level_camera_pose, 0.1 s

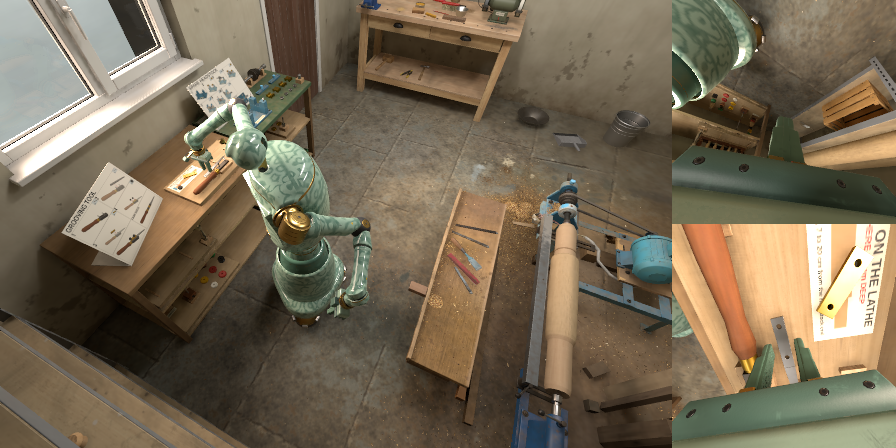R -733 1252 1342, 1 100 0, -93 1 38, 29. L -25 1311 523, -51 86 1, -4 -1 -100, 0. Base. Camera 2059, 0 80 60, 100 0 0
R317813585501600500407501538029 L494828381449586501496499400000 B500500500

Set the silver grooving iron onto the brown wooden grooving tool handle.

R317816585501600500407500538029
